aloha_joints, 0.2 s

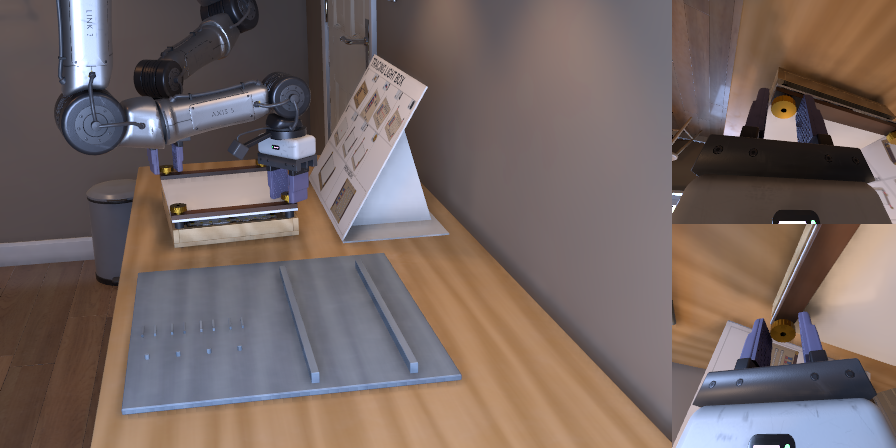R joints -11 0 -15 107 -2 -97 154, 317 -147 78, 0 0 -100, -64 77 0, 36. L joints 42 26 -128 123 19 -78 -133, 100 108 78, 0 0 -100, 97 26 0, 36. Torso joints 641. Base. Camera 167 -1682 521, 14 94 -31, 99 -16 -3
[0.727, 0.460, -2.239, 2.139, 0.329, -1.362, -2.327, 0.38, -0.184, 0.008, -0.258, 1.865, -0.040, -1.690, 2.696, 0.38, 0.641, 0.000, 0.000, 0.000]

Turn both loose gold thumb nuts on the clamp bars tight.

[0.684, 0.488, -2.187, 2.139, 0.317, -1.379, -2.220, 0.38, -0.169, 0.062, -0.308, 1.866, 0.006, -1.691, 2.567, 0.38, 0.641, 0.000, 0.000, 0.000]
